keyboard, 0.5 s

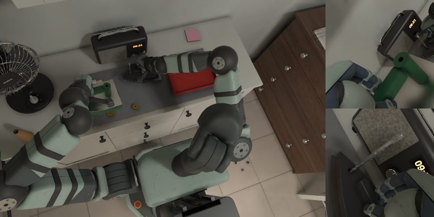R -6 958 527, 2 100 0, -54 1 84, 7, tips 16 30 104, 18 51 105, 5 48 105, -10 44 101. L -177 713 295, 0 100 0, 18 0 -98, 18, tips 14 -25 104, 15 -56 105, 4 -54 105, -11 -52 101. Base. Camera 1016, 9 94 32, 100 -10 0

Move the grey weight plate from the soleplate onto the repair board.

R> r68 s1 x7 thumb 0 1 -1 index 0 -2 -2 middle 0 -3 -1 L> s1 x15
